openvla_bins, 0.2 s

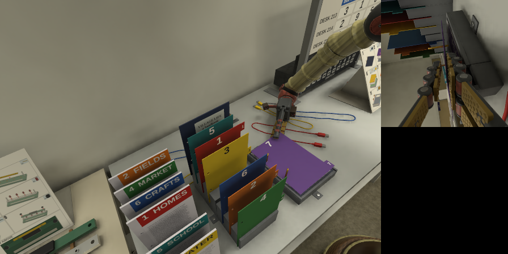R 334 35 753, -44 72 -53, 28 67 69, 10. Base. Camera 630, -15 -74 -65

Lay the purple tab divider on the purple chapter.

128 128 128 128 128 128 25 128 128 128
